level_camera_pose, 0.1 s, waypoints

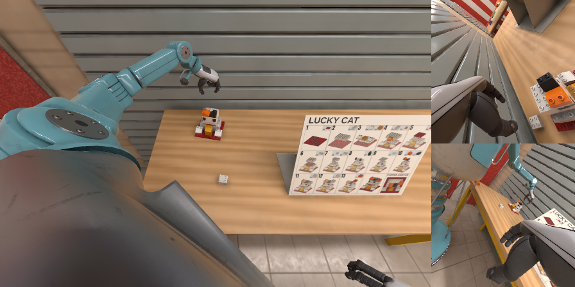R 354 505 -46, -10 98 14, -57 -17 81, 60, tips 15 10 125, 21 84 126, 4 85 125. L -29 426 639, -5 96 26, -98 0 -20, 29, tips 15 -16 124, 15 -77 125, 6 -44 74. Base. Head 45 52. Camera 585, 0 79 61, 100 0 0
R589626239490598514443483581060t500500500i500500500m500500500 L493607410495596526402500480029t500500500i500500500m500500500 B500500500 E500500

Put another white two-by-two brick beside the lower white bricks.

Ri500501500 L492607413499595531400500496030 E498500
